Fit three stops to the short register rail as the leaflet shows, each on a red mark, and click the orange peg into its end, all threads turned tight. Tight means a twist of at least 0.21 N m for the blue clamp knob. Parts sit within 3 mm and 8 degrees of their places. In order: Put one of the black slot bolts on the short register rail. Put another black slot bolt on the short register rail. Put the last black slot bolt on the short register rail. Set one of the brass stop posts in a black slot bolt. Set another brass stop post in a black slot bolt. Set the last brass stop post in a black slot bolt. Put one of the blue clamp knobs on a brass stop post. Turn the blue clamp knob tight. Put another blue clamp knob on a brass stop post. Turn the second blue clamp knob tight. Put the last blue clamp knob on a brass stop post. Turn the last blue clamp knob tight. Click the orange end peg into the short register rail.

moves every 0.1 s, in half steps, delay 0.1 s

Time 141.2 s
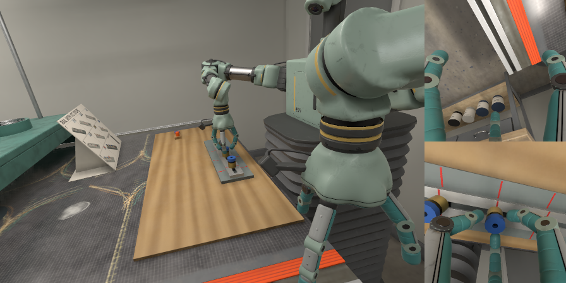C522 R503593463500600500504500600041t500472646i524514646m475514646e499519532 L534567309500600500482500598142t500582647i571459647m429459647e604501298

R502498504500362498500
R500498502498362500500
R502498502498362500500
R502496502498362500500
R502498502500360500500
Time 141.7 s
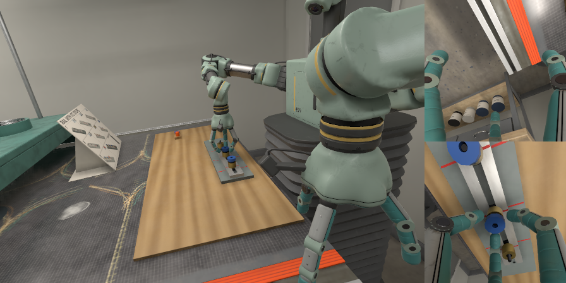C522 R503593464500600500416500554041t500472646i524514646m475514646e500514531 L534567309500600500482500598142t500582647i571459647m429459647e604501298

R502498502500360500500t500505500i496498500m504498500
R500498502500362500500t500509500i493496500m507496500
R500496502500372500500t500508497i490494496m510494496
R502498504500412500500t500503500i498499500m502499500
R502498502t500502500i499499500m502499500e501484490
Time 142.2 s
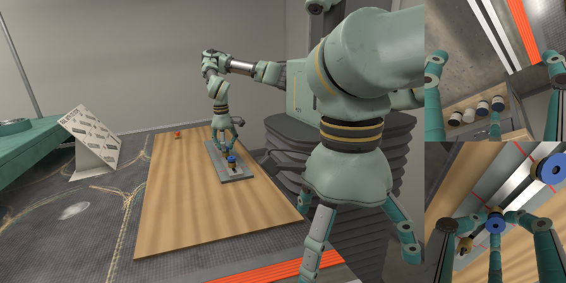C522 R503593464500600500411500455028t500478646i519511646m481511646e501508529 L534567309500600500482500598142t500582647i571459647m429459647e604501298

Rt500513495i486492493m515493493e499492494
Rt500523488i473484483m528485483
R500498502500500500500t500527484i468481476m533482476
hold
hold
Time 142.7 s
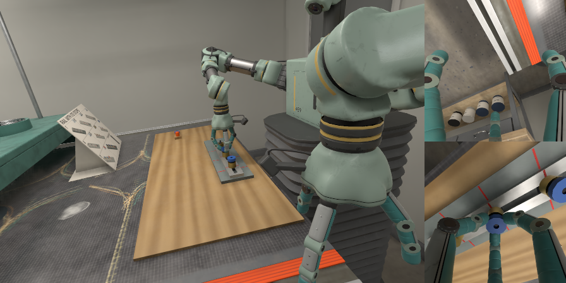C522 R503593464500600500421500439024t500481645i518510645m482510645e501507528 L534567309500600500482500598142t500582647i571459647m429459647e604501298

R502496502500544500500
R502496502500590500500
R502496502500622500500
R502496502500630500500
R502496502500632502500
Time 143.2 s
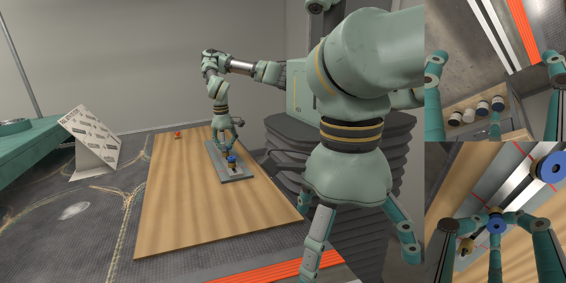C522 R503593464500600500401501485024t500481645i518509645m483510645e500510530 L534567309500600500482500598142t500582647i571459647m429459647e604501298

R502496502500634502500
R502496502500634502500t500525486i467485477m530481477
R500496502500634500500t500524486i466487477m528479477
R500496504500634500500e499522508
R500496504500634500500i465488477m528478477
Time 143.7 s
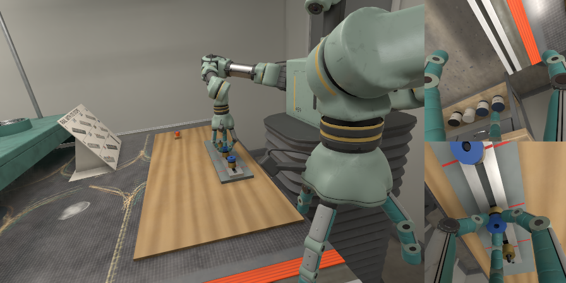C522 R504593463500600500427500568023t500482645i520507645m485513645e499515531 L534567309500600500482500598142t500582647i571459647m429459647e604501298

R502496504500634500500
R502496504500634502500i465489477m528478477
R502496504500634502500
R502496504500634500500
R504496504500634500500
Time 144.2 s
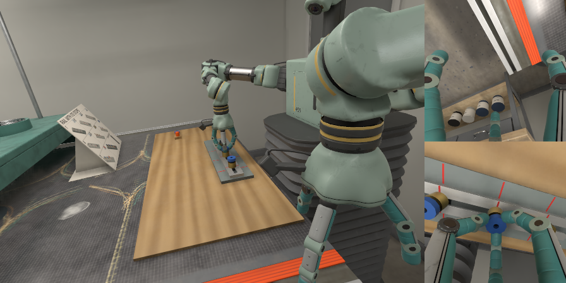C522 R503593463500600500528500596023t500481645i518508645m483511645e499522533 L534567309500600500482500598142t500582647i571459647m429459647e604501298

R504496504500632500500i465489477m529478477
R504496504500632500500
R504496504500632500500e498526502
R504496504500634500500
R506496501500634500500i466490477
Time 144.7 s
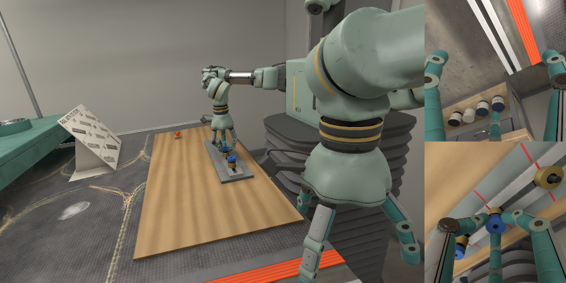C522 R503593464500600500592500538023t500481645i518508645m483511645e499528534 L534567309500600500482500598142t500582647i571459647m429459647e604501298

R506496501500634500500
R506496501500630500500
R506496501500612500500
R504496500500590500500
R504496500500576500500
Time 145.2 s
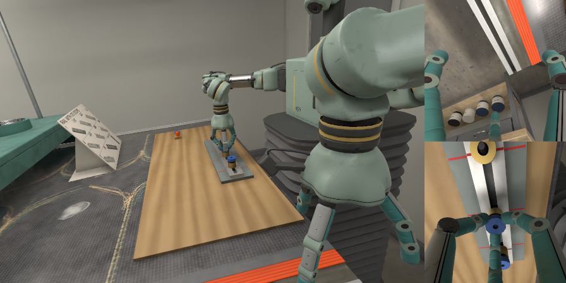C522 R503593464500600500584500445023t500481645i517509645m482510646e499535534 L534567309500600500482500598142t500582647i571459647m429459647e604501298

R504496500500570500500
R504496500500570500500
R504496500500570500500i465491477m529477476
R504496500500570500500e498510496
R504496500500566500500
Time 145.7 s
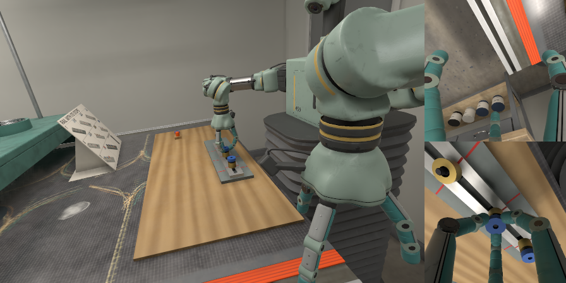C522 R503593464500600500543500410023t500481645i518507645m483512646e499539534 L534567309500600500482500598142t500582647i571459647m429459647e604501298

R502496500500554500500i464493478
R502494500500540498500
R502496500500530498500i464496478m527473476
R502496500500526500500
R502496500500524500500t501523487i463498478m526472475
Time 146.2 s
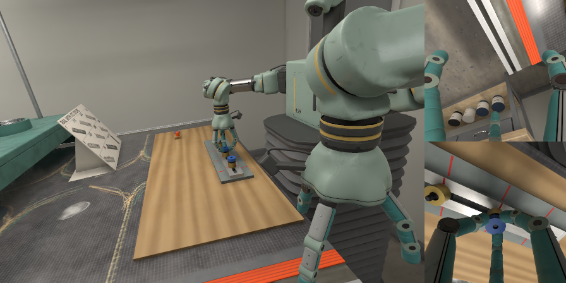C522 R504593464500600500505500400023t500482645i518505645m484513646e499542534 L534567309500600500482500598142t500582647i571459647m429459647e604502298

R502496500500522500500
R502496500500516500500
R502498502500494500500t501523487i463499478m526470475
hold
hold
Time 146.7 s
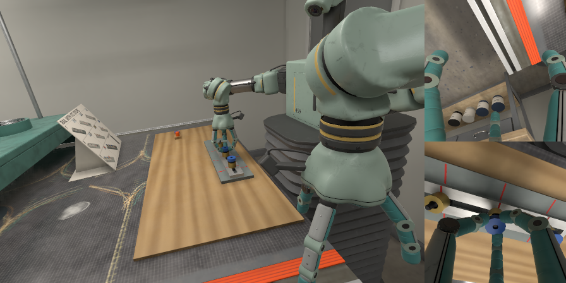C522 R504593464500600500496500400023t500482645i518506645m483513646e499542533 L534567309500600500482500598142t500582647i571459647m429459647e604502298

Rt501523487i464499478
hold
Rt500512494i481495490m517485489
R500498502500498500500t500499500i500499500m501500500
Rt500498500i501500500m499501500
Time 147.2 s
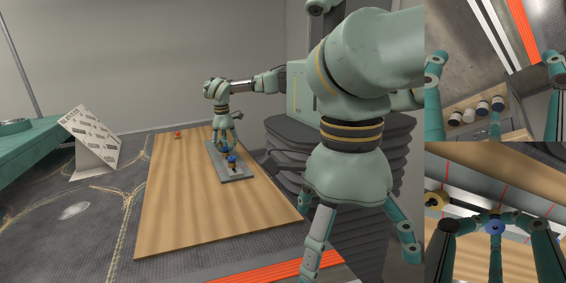C522 R504593464500600500501500400023t500482645i517507645m482512646e499542534 L534567309500600500482500598142t500582647i571459647m429459647e604502298

R500498502t500498500i502502500m498501500
Rt500497500i502503500m497501500
Rt500495500i504505500m496501500
Rt500494501i505506501m496501500
hold
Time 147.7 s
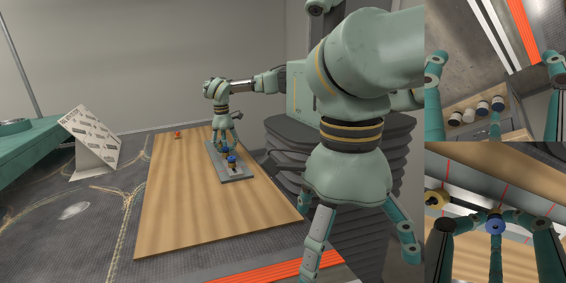C522 R504593464500600500502500400032t500477645i521509645m479514646e499542534 L534567309500600500482500598142t500582647i571459647m429459647e604502298

R502492502t500497501
R502480502
R502462502
R502444502
R502436502i500501500
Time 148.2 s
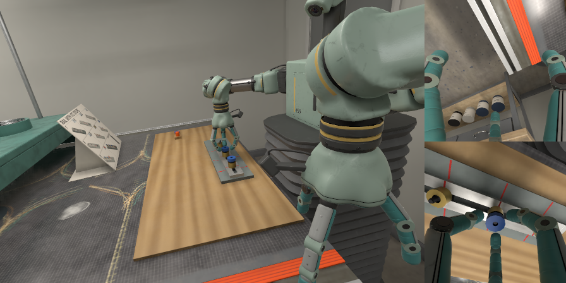C522 R504590464500600500502500400040t500472646i525513646m476515646e499540533 L534567309500600500482500598142t500582647i571459647m429459647e604502298

R502440502
R502456502
hold
hold
hold
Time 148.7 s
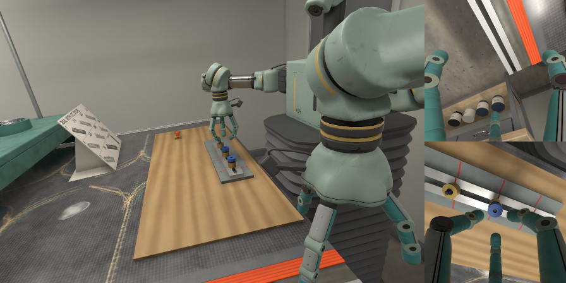C522 R504580464500600500502500400041t500472646i525514646m476515646e498533533 L534567309500600500482500598142t500582647i571459647m429459647e604502298

hold
hold
hold
hold
hold
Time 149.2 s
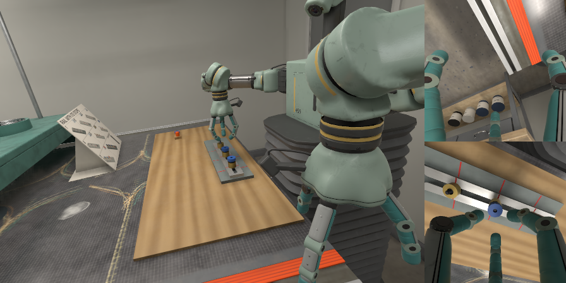C522 R504579464500600500502500400041t500472646i525514646m476515646e498533533 L534567309500600500482500598142t500582647i571459647m429459647e604502298

B500496500
B501483499
B501467499
B502456499
B502453498
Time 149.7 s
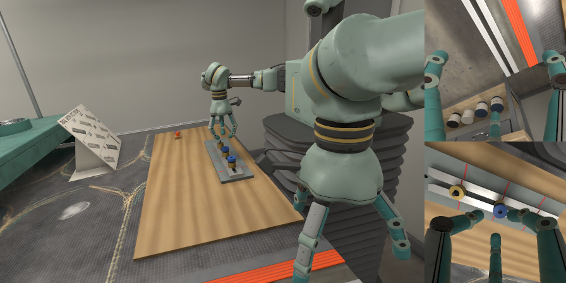C522 R503579469500600501502501400041t500472646i525514646m476515646e497533540 L533568314500600501482499598142t500582647i571459647m429459647e602501305

B502460498
B501475499
hold
hold
hold
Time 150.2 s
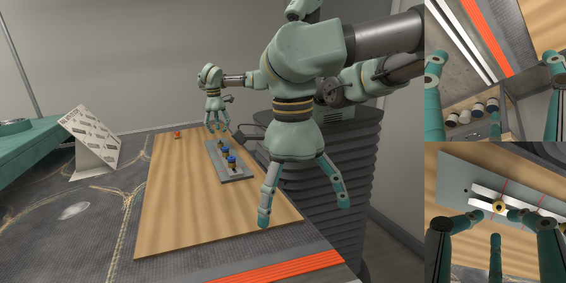C522 R498580489500600499501499400041t500472646i525514646m476515646e493533556 L528566334500600499483501599142t500582647i571459647m429459647e598502321

hold
hold
hold
hold
hold
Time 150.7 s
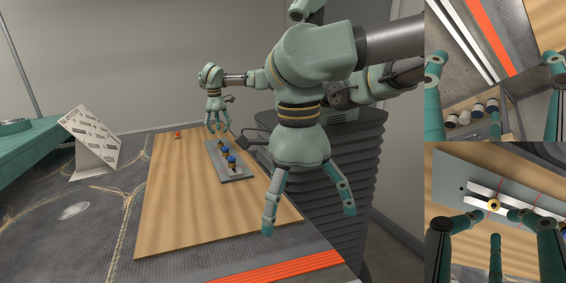C522 R499580487500600500501500400041t500472646i525514646m476515646e494533556 L529566332500600500483500599142t500582647i571459647m429459647e598501321

hold
hold
hold
R500498504
R501498506500498500500t500498500i502501500m498500500
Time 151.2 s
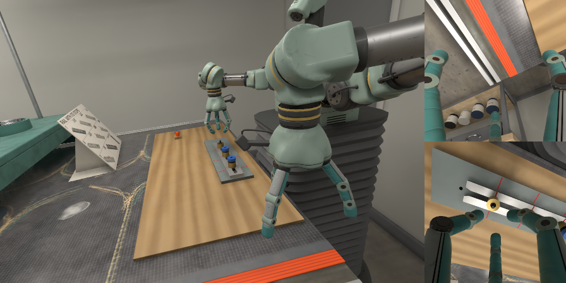C522 R499580487500600500501500400041t500472646i525514646m476515646e494533556 L529567332500600500483500599142t500582647i571459647m429459647e598502320

R495500511500486500500
R488500521500470500500t500498500
R474502539500452500500
R462504559500438500500
R447508580500428500500
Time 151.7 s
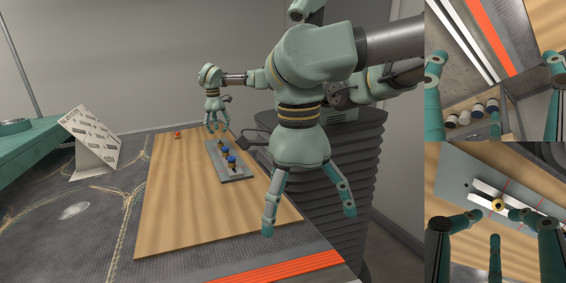C522 R497580490500600500516500401045t500470646i526515646m474515646e496532559 L529567332500600500483500599142t500582647i571459647m429459647e598502321

R436512596498424500500
R429512603498424502500
R428512607500424502500
R428510607500424502500
R428512607500424502500
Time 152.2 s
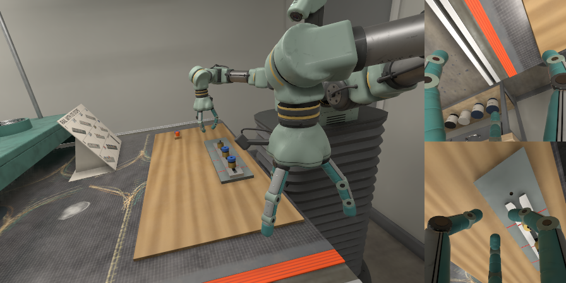C522 R483583509500600500565499424045t500470646i526515646m474515646e508529575 L529567332500600500483500599142t500582647i571459647m429459647e598502320

R427510605500422502500
R427512605502422502500
R425510605502422502500
R428512607500424502500
R428510607500424502500
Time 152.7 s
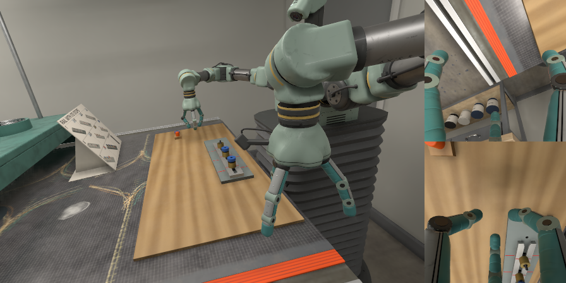C522 R465586534500600500597500477045t500470646i527515646m474515646e516528583 L529567332500600500483500599142t500582647i571459647m429459647e598502320

R427512605500424502500
R427512605502424502500
R427514605500422502500
R427518603500422502500
R429522601500422502500
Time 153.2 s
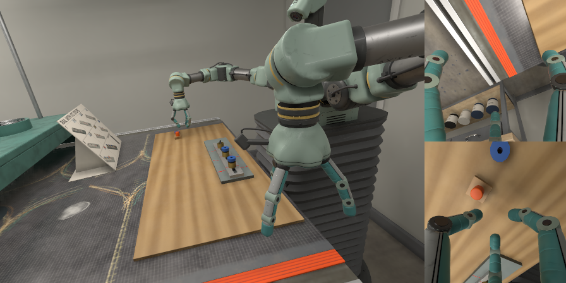C522 R450589555500600499596500528045t500470646i527515646m474515646e515527582 L529567332500600500483500599142t500582647i571459647m429459647e598502320

R439528587502424502500
R452532572502424502500
R469532546502432502500
R485530524500444502500
R495518509500464502500
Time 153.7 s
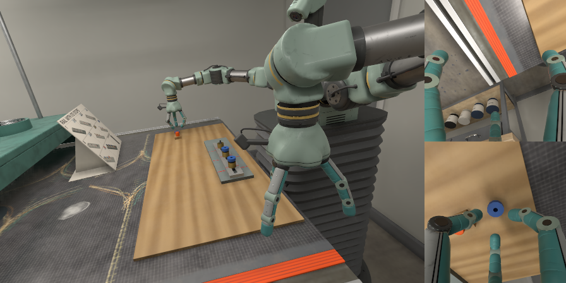C522 R437595573501600500566500575045t500470646i527515646m474515646e507530575 L528567332500600500483500599142t500582647i571459647m429459647e598502320

hold
hold
hold
hold
hold
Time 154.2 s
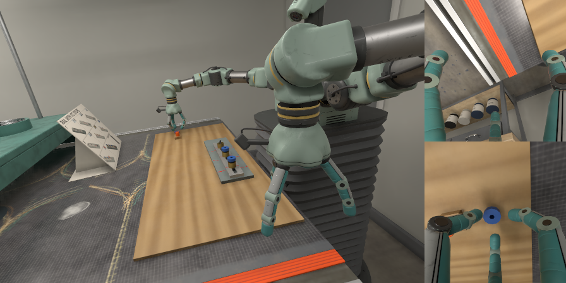C522 R436598574500600500554500584045t500470646i527515646m474515646e507531574 L529567332500600500483500599142t500582647i571459647m429459647e598502320

hold
R504496498
hold
hold
hold
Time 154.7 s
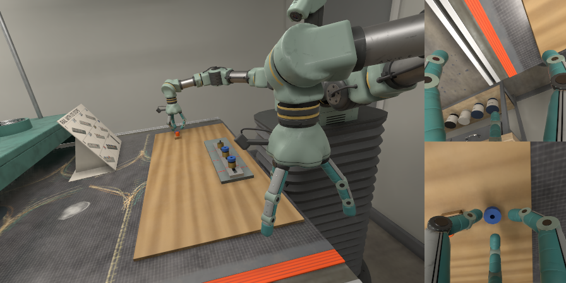C522 R436598574500600500554500584045t500470646i527515646m474515646e507531574 L529567332500600500483500599142t500582647i571459647m429459647e598502320

R502502496
R501506492
R501512490
R501518494
R502522498
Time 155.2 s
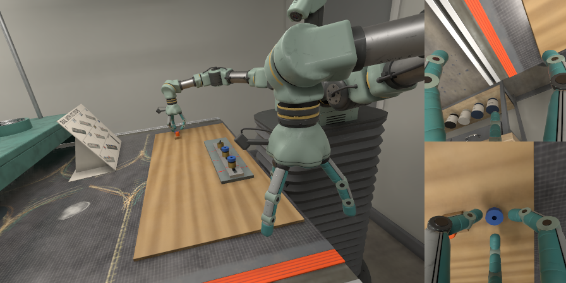C522 R436599573500600500554500584045t500470646i527515646m474515646e507532574 L529567332500600500483500599142t500582647i571459647m429459647e598502320

R502522500t500504500i497498500m503498500
R502516500t500505500i496498500m504498500
R502510500i496498500
Rt500505500i496498500m504498500
Rt500505500i496498500m504498500
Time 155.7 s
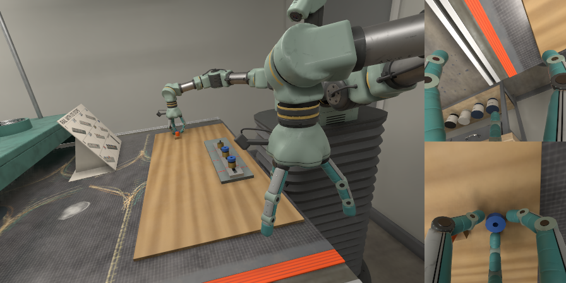C522 R436603572500600500554500584037t500474646i523514646m477513646e506534573 L529567332500600500483500599142t500582647i571459647m429459647e598502320

R504498500t500505500i496498500
Rt500505500i496498500m504498500
Rt500505500i496498500m504498500
Rt500502499i497498499m502499499
Rt500507497i491494496m509495496
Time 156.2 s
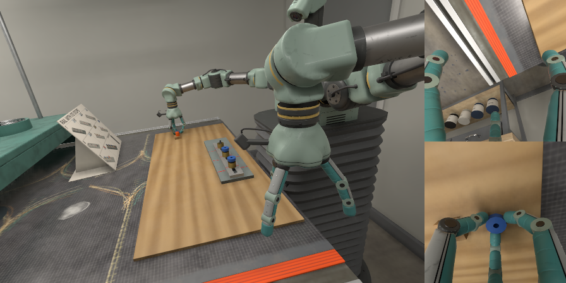C522 R436604572500600500554500584028t500480647i520512647m481511647e506534573 L529567332500600500483500599142t500582647i571459647m429459647e598502320

R502496502t500512494i484490491m515491492
R502484500t500514493i482489490m517490491
R504468498500496500500
R509448491500482500500i483490491
R518434480500464500500t500512494
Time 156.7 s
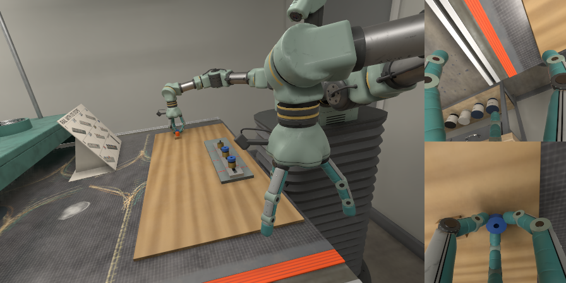C522 R436602572500600500553500585025t500481646i519511646m482510646e506533574 L529567332500600500483500599142t500582647i571459647m429459647e598502320

R539432453500442500500
R558438425500424500500
R576454403500414500500
R581466394500412500500
R584476392500412498500
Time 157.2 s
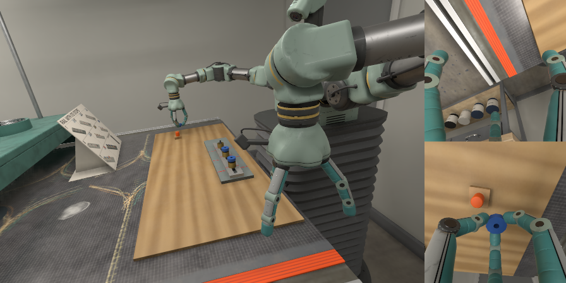C522 R444589561499600500513500599025t500481646i519511646m482510646e513526579 L529567332500600500483500599142t500582647i571459647m429459647e598502320

R584482392500412498500
R584486390500412498500e504480500
R584486390500412498500
R584488390498412498500
R584488390498412498500
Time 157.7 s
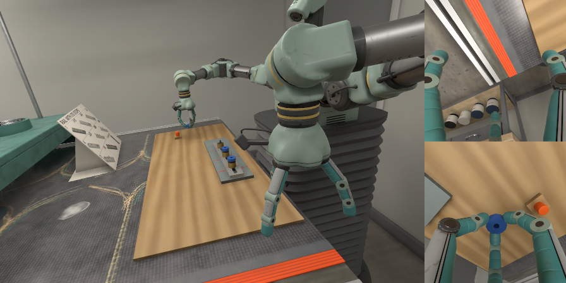C522 R462586537500600501449499586025t500481646i519511646m482510646e517522582 L529567332500600500483500599142t500582647i571459647m429459647e598502321

R584488392498412498500
R584486392500412498500
R584488392500412500500
R584490392498412500500
R584494392498412498500
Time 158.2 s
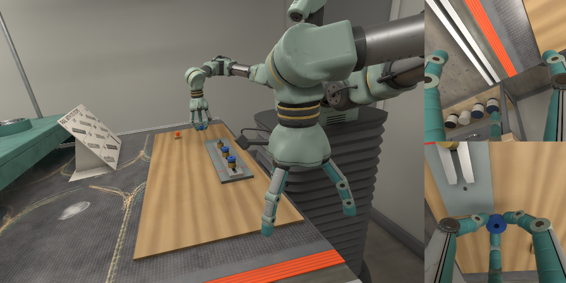C522 R480583513500600501407499536025t500481646i519511646m482510646e511517576 L529567332500600500483500599142t500582647i571459647m429459647e598502321

R581500396500412498500
R572508407500412498500t500512495m516492492
R558514425498414498500
R541520451498424498500
R525520473498438500500
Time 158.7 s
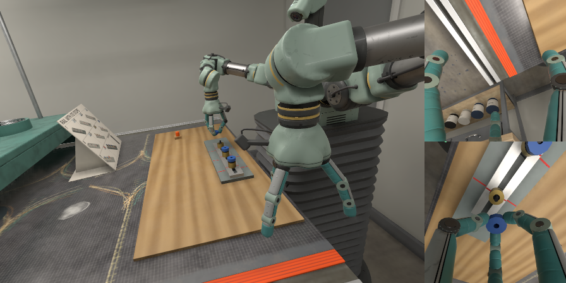C522 R496584492500600501405500470025t500481646i519511646m482510646e500514561 L529567332500600500483500599142t500582647i571459647m429459647e598502321

R513516488498462500500
R506506497
hold
hold
hold
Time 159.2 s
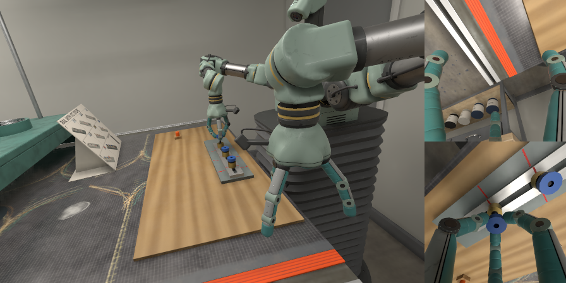C522 R499587488500600500417500444025t500481646i519511646m483510646e497514557 L529567332500600500483500599142t500582647i571459647m429459647e598502321

hold
R500498504500500500500
hold
R500500504
hold
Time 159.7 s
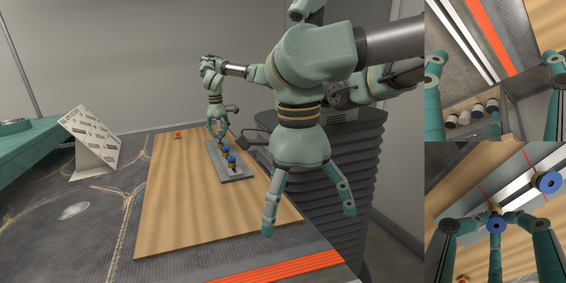C522 R499587488500600500417500444025t500481646i519511646m483510646e497514557 L529567332500600500483500599142t500582647i571459647m429459647e598502321

hold
R502498504
R503500506
R503504508
R503508506
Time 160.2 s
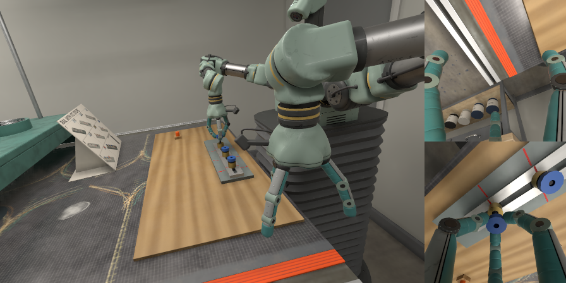C522 R499588488500600500417500445025t500481646i519511646m483510646e497515557 L529567332500600500483500599142t500582647i571459647m429459647e598502321

R502512504
R502512502
R502512502
R502512502t500510496i485491492m513494494
R502512502t500508497i487493494m511495495
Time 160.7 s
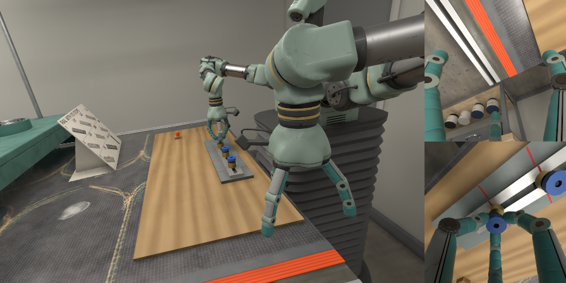C522 R499590489500600500417500445025t500481646i519511646m483510646e497516557 L529567332500600500483500599142t500582647i571459647m429459647e598502321

R502510502t500507497i489494494m509496496
Rt500506497i490494495m508497496
Rt500505498i491495496m507497497
Rm508497497
Rt500508497i488493495m510495496
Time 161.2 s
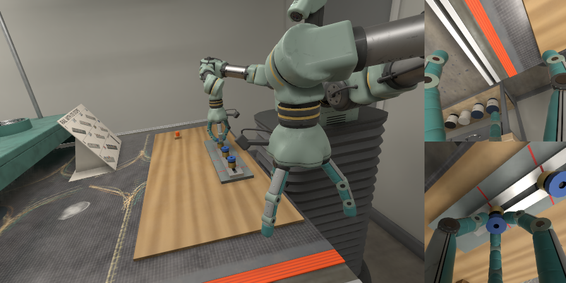C522 R499592489500600500417500445026t500481646i519511646m482511646e497517557 L529567332500600500483500599142t500582647i571459647m429459647e598502321

Ri487493494m511495495
R502500504500514500500
R502500504500556500500
R502500504500598500500
R500500502500628500500e496522500
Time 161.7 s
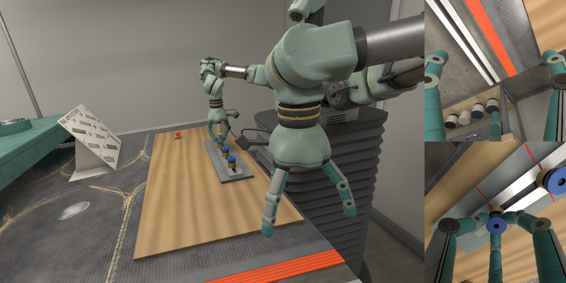C522 R499592489500600500412500453025t500481646i519511646m482511646e497518557 L529567332500600500483500599142t500582647i571459647m429459647e598502321

R500500502500638500500
R500500502500640500500i487494494m509494496
R500500502500640500500
R500500502500640500500
R500502502500642500500
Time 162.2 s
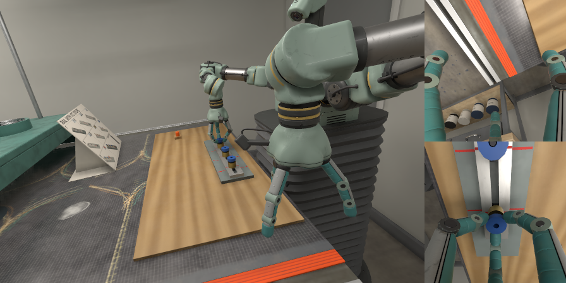C522 R499592488500600500412500547025t500480646i519510646m482511645e496523558 L529567332500600500483500599142t500582647i571459647m429459647e598501320

R500500504500642500500
R500500504500640500500
R500500504500640500500
R500502504500640500500
R500502504500642500500
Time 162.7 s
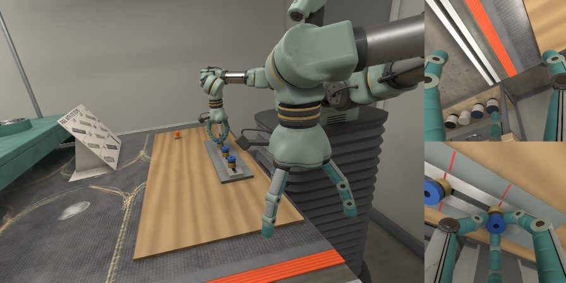C522 R499592488500600500496500600025t500480646i519511646m482510646e496530559 L529567332500600500483500599142t500582647i571459647m429459647e598501320

R502502504502642500500
R502502502502642500500
R502502502502640500500
R502502504500640500500
R502500504500640500500
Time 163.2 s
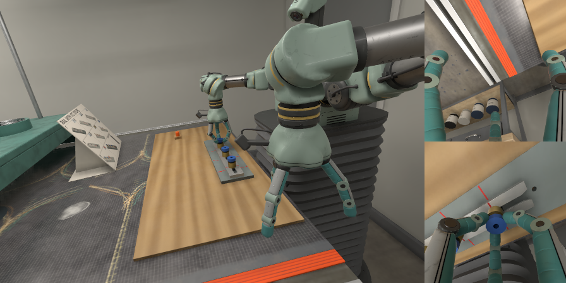C522 R499592488500600500585500553025t500480646i519511646m482510646e495538558 L529567332500600500483500599142t500582647i571459647m429459647e598501320

R502500504500640500500
R502500504500640500500
R502502502500640500500
R502502502500642500500
R502500502500642498500
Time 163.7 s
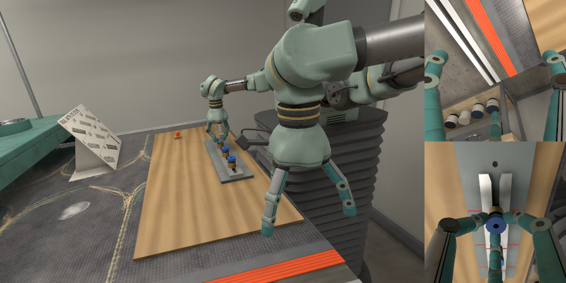C522 R499592488499600500589500454025t500480646i519511646m482510646e495546557 L529567332500600500483500599142t500582647i571459647m429459647e598502320

R502500502500640498500e501532492
R502500502500640500500
R502500500500634500500t500505498i492496497m506497498
R504500500500612500500t500501499i498499499m501499499
R502502500500582500500t500499500i501501500m499501500
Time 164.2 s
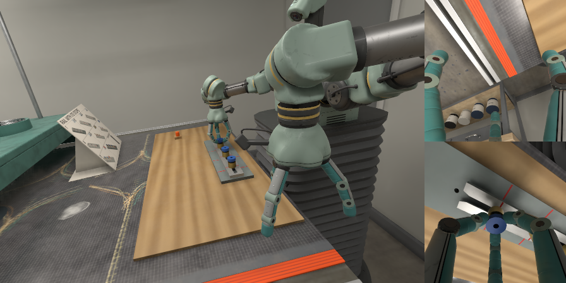C522 R499592488500600500496500400026t500480646i519511646m482510646e496555555 L529567332500600500483500599142t500582647i571459647m429459647e598502320

R502502502500548500500t500498500i502502500m498501500
Rt500497500i503502500m497502500
R502498502t500494500i504503500m495503500
Rt500494500
Rm497502501
